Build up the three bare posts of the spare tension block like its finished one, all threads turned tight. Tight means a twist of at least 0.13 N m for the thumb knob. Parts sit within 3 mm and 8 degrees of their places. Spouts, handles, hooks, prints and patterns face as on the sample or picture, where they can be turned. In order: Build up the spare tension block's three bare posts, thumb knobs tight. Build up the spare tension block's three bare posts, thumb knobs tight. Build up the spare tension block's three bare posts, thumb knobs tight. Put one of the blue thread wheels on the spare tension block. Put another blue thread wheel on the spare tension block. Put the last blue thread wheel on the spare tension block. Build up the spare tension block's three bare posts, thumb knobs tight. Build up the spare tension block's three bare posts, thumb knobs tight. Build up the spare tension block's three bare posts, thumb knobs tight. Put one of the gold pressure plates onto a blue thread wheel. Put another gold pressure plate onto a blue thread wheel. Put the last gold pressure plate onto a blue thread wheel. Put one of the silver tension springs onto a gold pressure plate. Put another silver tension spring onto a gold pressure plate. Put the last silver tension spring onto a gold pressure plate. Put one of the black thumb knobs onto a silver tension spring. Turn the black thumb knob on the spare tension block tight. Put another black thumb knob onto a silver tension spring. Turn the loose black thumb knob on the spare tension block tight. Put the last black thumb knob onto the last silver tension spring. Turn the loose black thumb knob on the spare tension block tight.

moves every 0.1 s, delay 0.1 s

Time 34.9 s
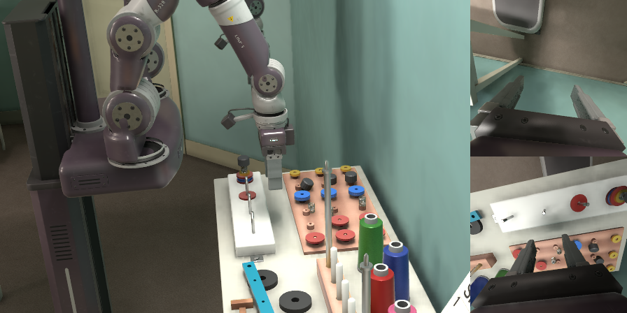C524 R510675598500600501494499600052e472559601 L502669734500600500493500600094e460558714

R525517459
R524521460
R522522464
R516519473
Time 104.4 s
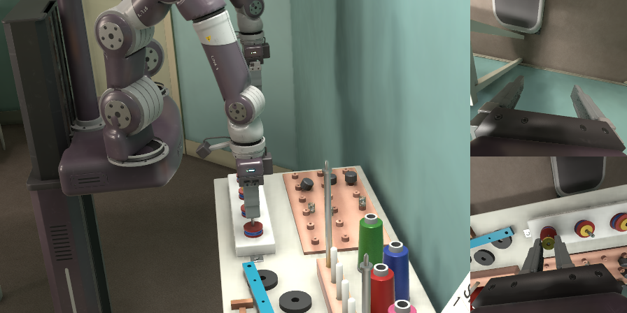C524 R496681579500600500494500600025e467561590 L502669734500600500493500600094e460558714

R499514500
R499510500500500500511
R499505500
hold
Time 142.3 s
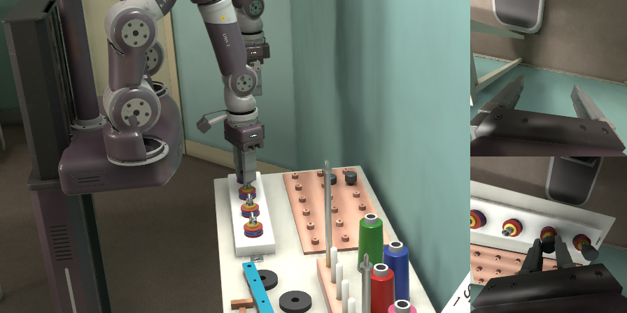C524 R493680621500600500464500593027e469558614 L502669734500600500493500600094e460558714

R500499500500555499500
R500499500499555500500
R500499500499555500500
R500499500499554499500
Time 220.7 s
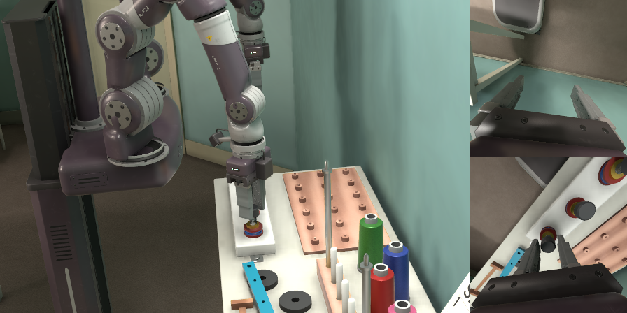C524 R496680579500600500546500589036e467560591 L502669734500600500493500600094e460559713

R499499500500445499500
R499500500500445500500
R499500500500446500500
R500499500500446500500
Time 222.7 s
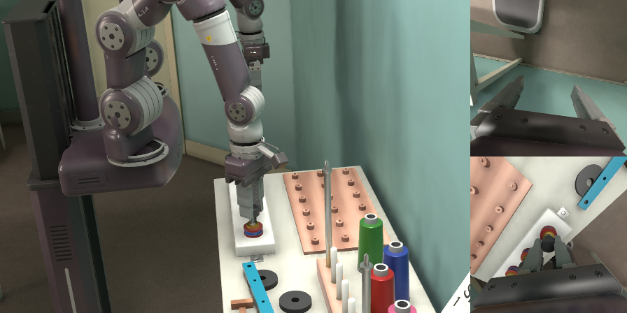C524 R495680579500600500442500419025e467560591 L501669734500600500493500600094e460559713

R500499500500523500500
R500499500500544500500
R500499500500553500500
R500499500500554500500
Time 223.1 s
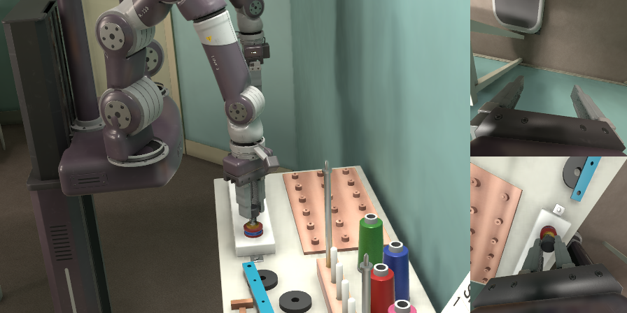C524 R495680579500600500418500443025e467560591 L502669734500600500493500600094e460559713

R500499500500554500500
R500499500500554500500
R500499500500555500500
R499499500500555500500
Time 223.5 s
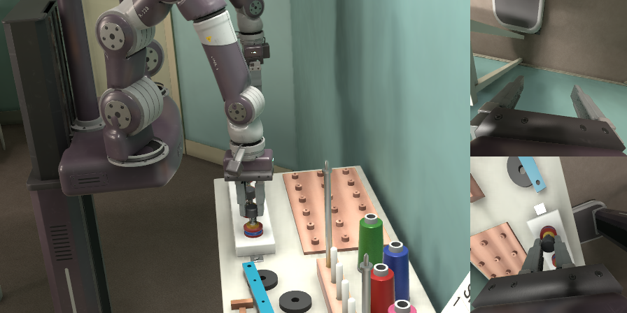C524 R496680579501600500402501521025e467560591 L502669734500600500493500600094e460559713

R499499500500554501500
R499499500500554501500
R499499500500555500500
R499499500500555500500
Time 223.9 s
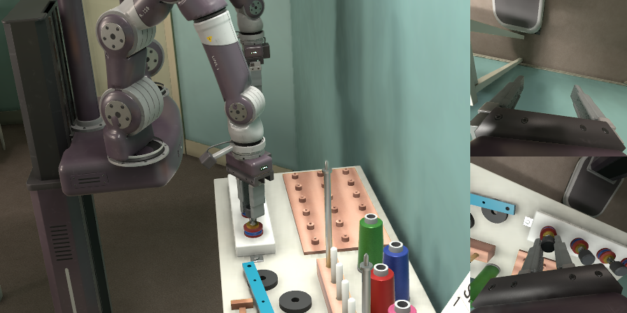C524 R496680579501600500450500586025e468560591 L502669734500600500493500600094e460559713

R499499500500554501500
R499498501500554500500
R499498501500555500500
R499498501500555500500
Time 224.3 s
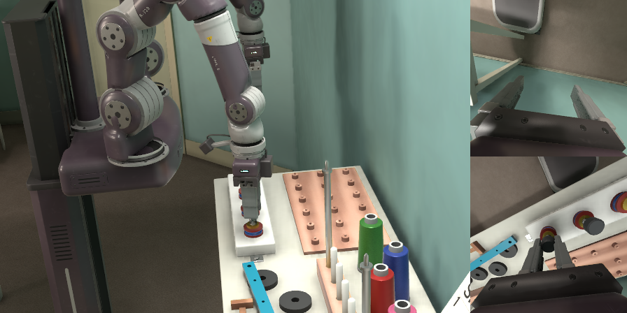C524 R496680579501600500529500596025e468560591 L502669734500600500493500600094e460559713

R499498501500554500500
R499498501500554500500
R499498501500555500500
R499498501500555500500
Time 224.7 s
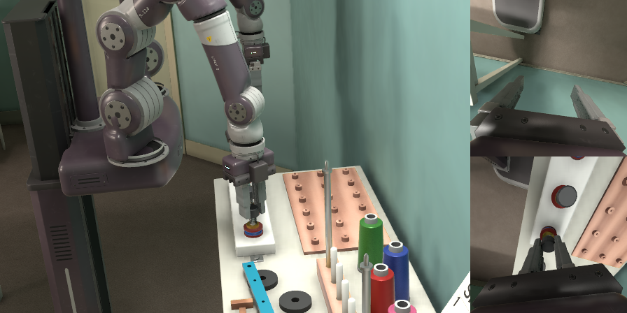C524 R496680579501600500590499544025e468560591 L502669734500600500493500600094e460559713

R500499501500556500500
R500499500500556500500
R500499500500555500493
R499499500500555500500
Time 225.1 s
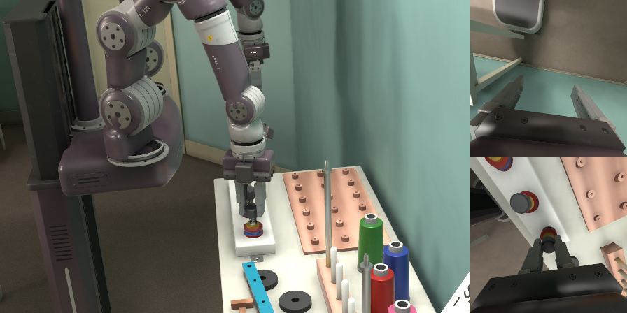C524 R496680579500600500593500464026e468560591 L502669734500600500493500600094e460559713

R499499500500556500500
R499499500500555500500
R499499500500546500500
R499499500500537500500
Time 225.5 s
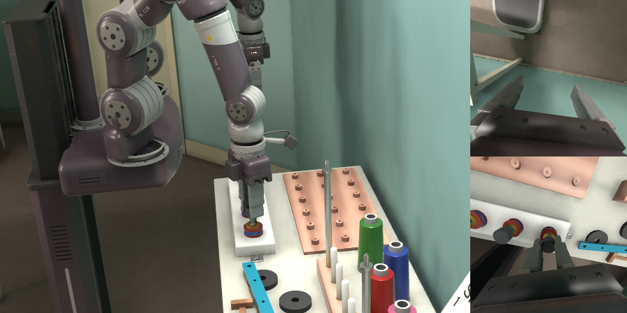C524 R496680579500600500537500407026e468560591 L502669734500600500493500600094e460559713

R498500500500528500500
R498500501500519500500
R499500501500510500504
hold
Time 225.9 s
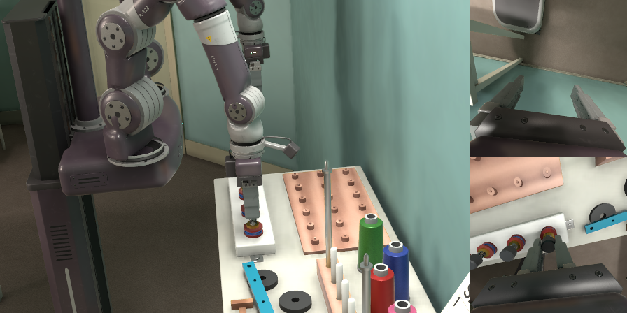C524 R496680579501600500495500400027e467560591 L502669734500600500493500600094e460559713

R499499501500501500500
hold
hold
hold
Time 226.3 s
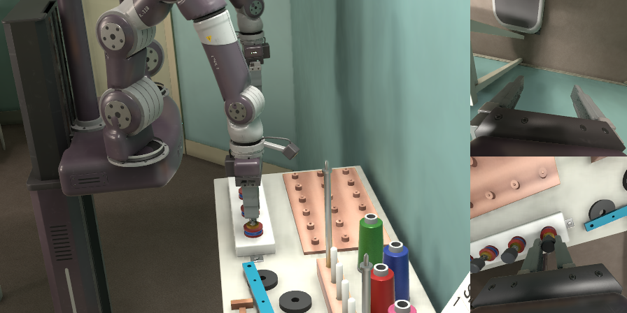C524 R496680579501600500492500400026e467560591 L502669734500600500493500600094e460559713

R499499501500500500510
R499499501500500500509
hold
hold
R500500499500488500500
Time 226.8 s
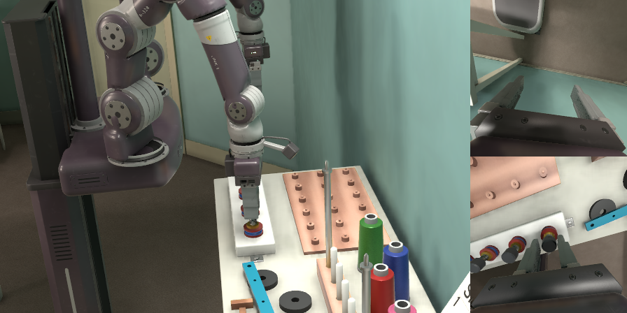C524 R496680579501600500492500400035e467560591 L502669734500600500493500600094e460559713

R500500499500469500500
R499499500500456500500
R499499500500452500500
R499499500500451500500
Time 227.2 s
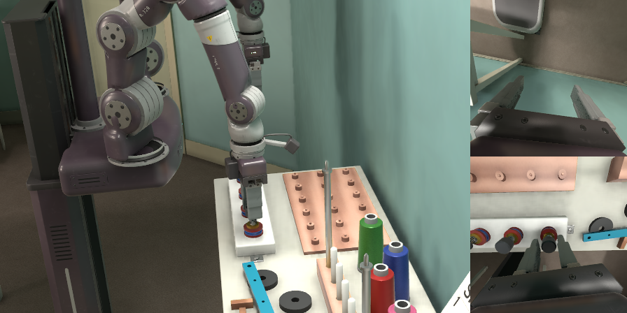C524 R496680579500600500531499405035e468560591 L502669734500600500493500600094e460559713

R499500500501451500500
R499500500501451500500
R499499500500452500500
R499499500500452499500
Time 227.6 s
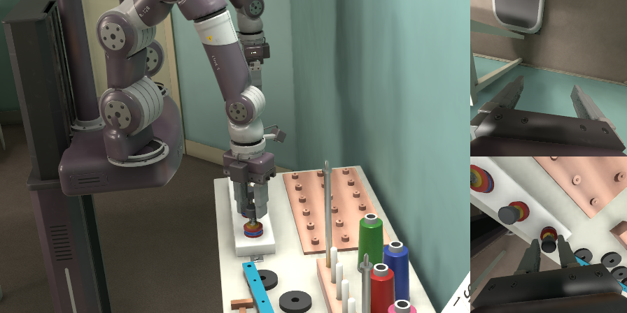C524 R496680579500600500587500451035e468560591 L502669734500600500493500600094e460559713

R499499500500451500500
R499499500500451500500
R500500500500451500500
R500500500500463500500
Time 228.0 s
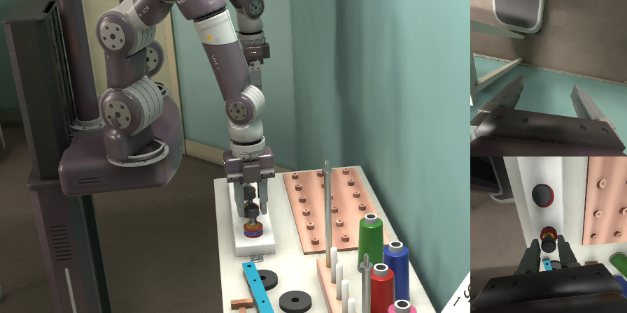C524 R496680579500600500598500522035e467560591 L502669734500600500493500600094e460559713

R499499500500482500500
hold
hold
R499500500500501500486
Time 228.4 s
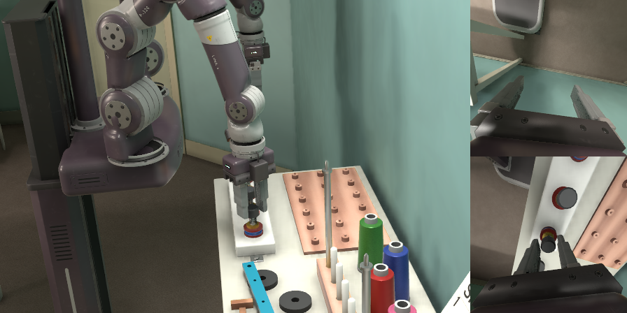C524 R496680579500600499584500554035e467560591 L502669734500600500493500600094e460559713

hold
hold
R500499500
R500499500500505500500
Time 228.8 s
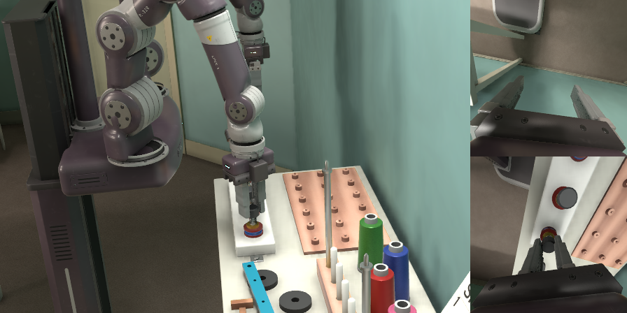C524 R496680579500600499584500553026e467560591 L502669734500600500493500600094e460559713

R500499500500514500494
R500499500500518500500
R500499501500516500500
R499499501500512499500
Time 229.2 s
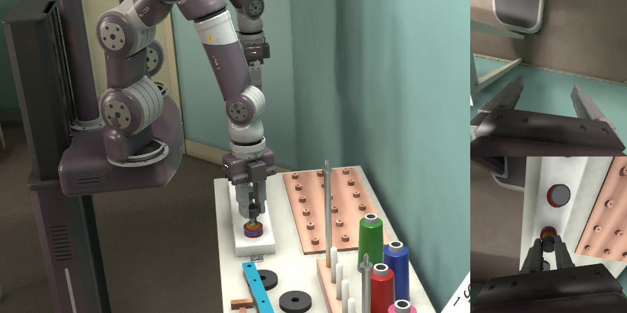C524 R496680579500600499592500540026e468560591 L502669734500600500493500600094e460559713

R500499501500507499500
hold
hold
R500499500500501500515
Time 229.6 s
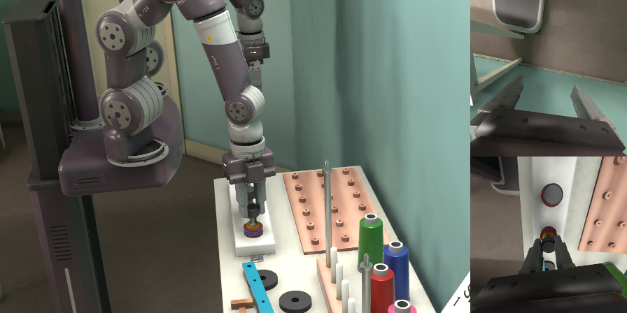C524 R496680579501600499595500531026e467560591 L501669734500600500493500600094e460559713

hold
hold
hold
R499498500501501500519
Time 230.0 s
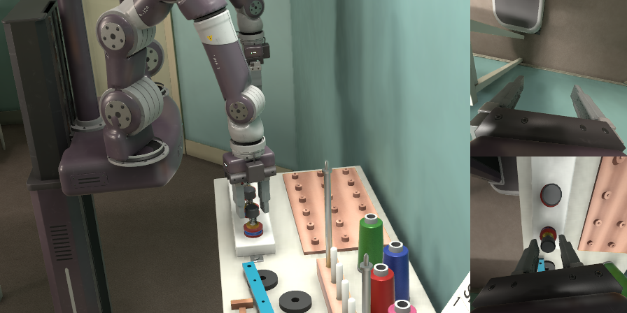C524 R496680579500600499595500531041e467560591 L502669734500600500493500600094e460559713

R499489500
R499478500500500500500
R499463500
R499454500
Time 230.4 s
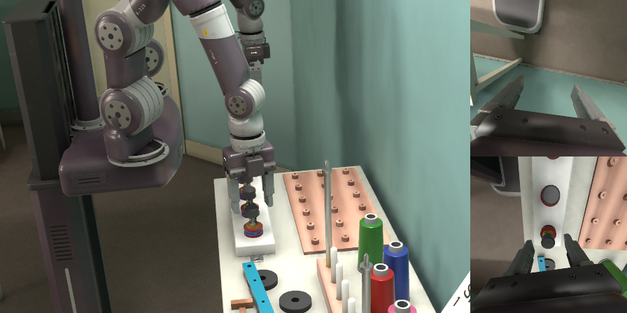C524 R496675579500600500595500530060e464558592 L502669734500600500493500600094e460559713

R499459501
R499471500
R500485500
hold
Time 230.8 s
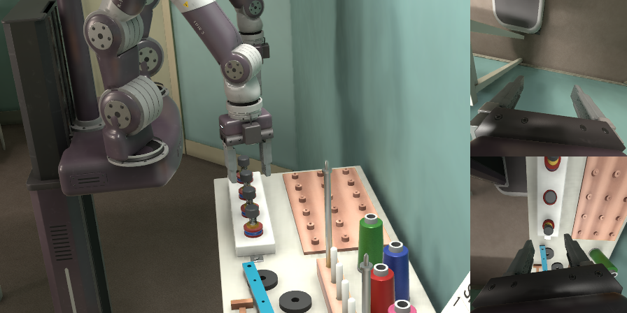C524 R495660579501600500595499530060e451551598 L501669734500600500493500600094e460559713

R499500500
hold
hold
hold
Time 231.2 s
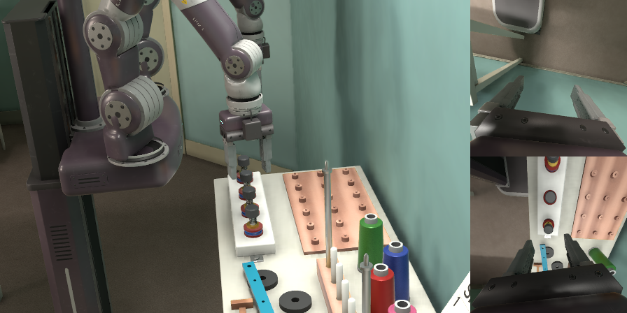C524 R496658579500600500595500530060e450551598 L502669734500600500493500600094e460559713

hold
hold
hold
hold
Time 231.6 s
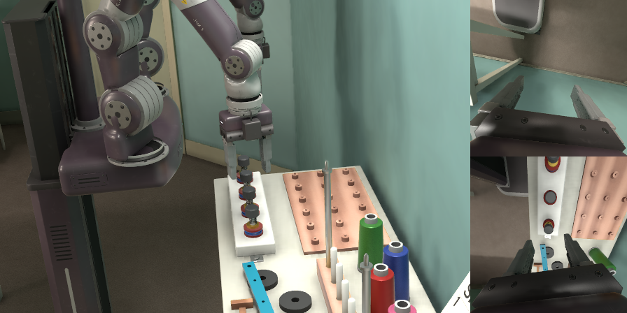C524 R496658579500600500595500530060e450551598 L502669734500600500493500600094e460559713

hold
hold
hold
hold
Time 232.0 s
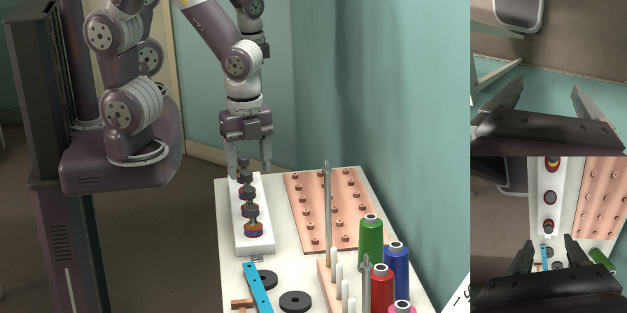C524 R496658579500600500595500530060e450551598 L502669734500600500493500600094e460559713

done
